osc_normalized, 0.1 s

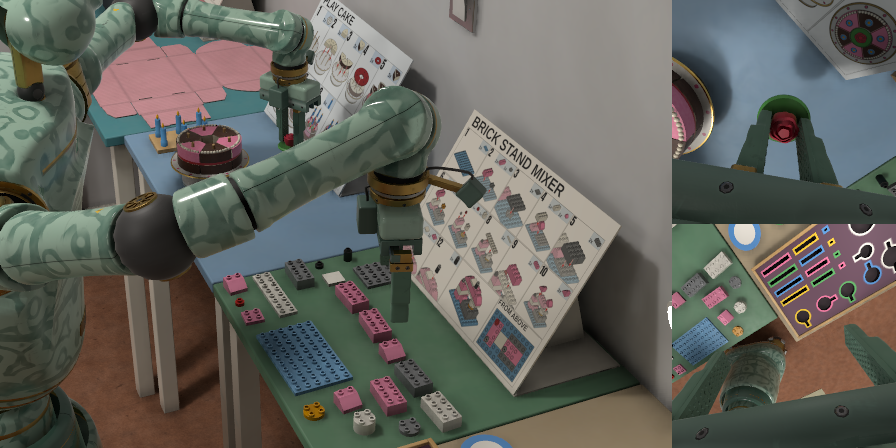R 604 -356 338, 0 0 -100, 0 -100 0, 110. L 503 472 122, 1 0 -100, 77 -63 1, 25. Base. Camera 461 -1455 1081, 6 86 -51, 100 -6 1

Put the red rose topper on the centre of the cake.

[0.000, 0.000, 0.000, 0.000, 0.000, 0.000, -1.00, -0.165, 0.065, 0.059, 0.000, 0.000, 0.000, 0.64, 0.000, 0.000, 0.000]
